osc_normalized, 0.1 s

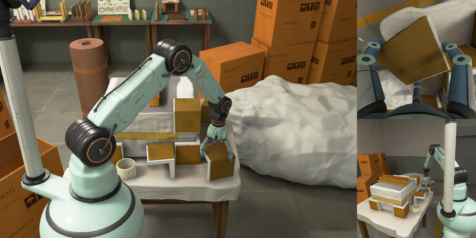R 496 -245 -25, 0 0 -100, 33 95 0, 128, tips 0 -80 146, 56 32 150, -62 37 148. Base. Camera -614 -577 884, 76 36 -54, 42 -91 -1

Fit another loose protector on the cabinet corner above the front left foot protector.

[-0.055, 0.021, 0.091, 0.000, 0.000, 0.000, -0.60, 0.000, 0.000, 0.000, 0.000, 0.000, 0.000, -0.006, -0.005, -0.002, 0.000, 0.000, 0.000]
